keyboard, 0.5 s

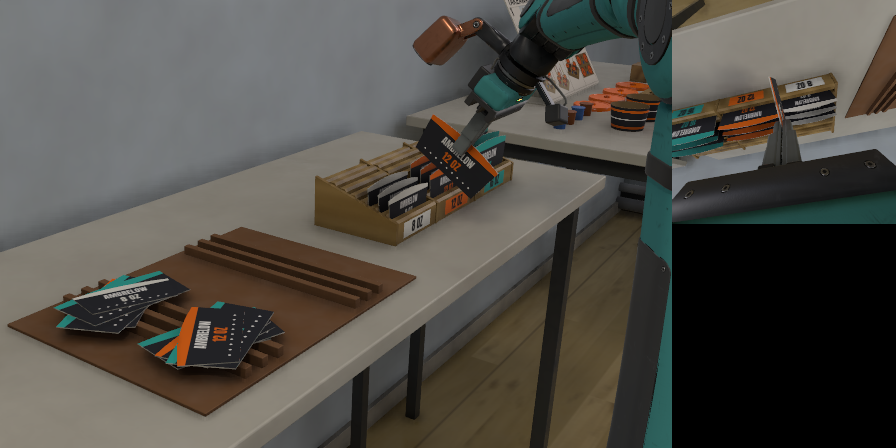R 194 300 1169, -45 84 30, -56 0 -83, 0. Camera 430, 1 34 94, 100 -2 0

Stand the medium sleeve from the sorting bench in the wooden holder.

> a24 r22 w59 i1 q37 l22
